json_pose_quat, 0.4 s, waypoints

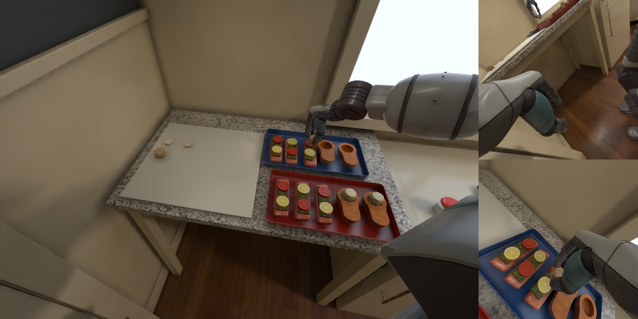R 574 -562 1007, 1 -1 -100, 95 -31 1, 29, tips 21 31 154, 30 77 155, 6 85 155. L 271 244 787, 5 -7 -100, -49 87 -8, 35, tips 22 -30 153, 30 -85 155, 6 -86 154. Base. Head -25 46. Camera 113 -34 1541, 63 -29 -72, -42 -91 0
{"right": {"position": [0.574, -0.562, 1.007], "rotation": [0.005, 0.810, 0.587, 0.000], "gripper": 0.029, "thumb": [0.021, 0.031, 0.154], "index": [0.030, 0.077, 0.155], "middle": [0.006, 0.085, 0.155]}, "left": {"position": [0.271, 0.244, 0.787], "rotation": [0.014, -0.256, 0.966, -0.038], "gripper": 0.035, "thumb": [0.022, -0.030, 0.153], "index": [0.030, -0.085, 0.155], "middle": [0.006, -0.086, 0.154]}, "base": [0.000, 0.000, 0.000], "head": [-0.434, 0.804]}

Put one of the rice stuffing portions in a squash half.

{"right": {"position": [0.532, -0.668, 1.004], "rotation": [0.005, 0.809, 0.588, 0.000], "gripper": 0.016, "thumb": [0.022, 0.034, 0.153], "index": [0.030, 0.075, 0.154], "middle": [0.006, 0.084, 0.155]}, "left": {"position": [0.271, 0.244, 0.786], "rotation": [0.010, -0.252, 0.967, -0.039], "index": [0.031, -0.086, 0.154]}, "head": [-0.433, 0.803]}
